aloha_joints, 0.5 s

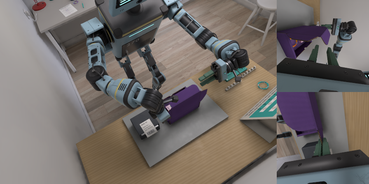R joints 125 24 -86 56 -79 90 -57, 662 -178 157, 0 22 -98, 100 -1 0, 2. L joints 91 15 -24 60 -74 88 16, 633 70 215, -10 -97 -21, -19 -19 96, 28. Torso joints 362. Base. Camera 1007 -360 975, -55 15 -82, 49 86 -17
[1.582, 0.257, -0.415, 1.052, -1.283, 1.543, 0.272, 0.26, 2.180, 0.417, -1.498, 0.974, -1.386, 1.577, -0.989, 0.02, 0.362, 0.000, 0.000, 0.000]

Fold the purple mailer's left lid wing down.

[1.924, 0.178, -0.612, 0.664, -1.433, 1.836, -0.247, 0.26, 2.180, 0.417, -1.498, 0.974, -1.386, 1.578, -0.989, 0.00, 0.362, 0.000, 0.000, 0.000]
